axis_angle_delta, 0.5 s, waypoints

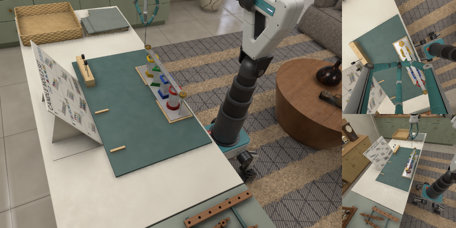R 447 -283 1089, 0 0 -100, -54 84 0, 9, tips 0 -10 199, 11 7 199, -8 5 199. Base. Camera 881 711 1664, -37 -58 -73, -89 44 10

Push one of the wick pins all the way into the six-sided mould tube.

position: -3.9 1.7 -0.8; rotation: 0.32 0.95 -0.01 0.7; gripper: 0.0; thumb: 0.0 1.1 -0.4; index: -1.6 -1.0 -0.6; middle: 1.5 -0.7 -0.6
base: 0.0 0.0 0.0
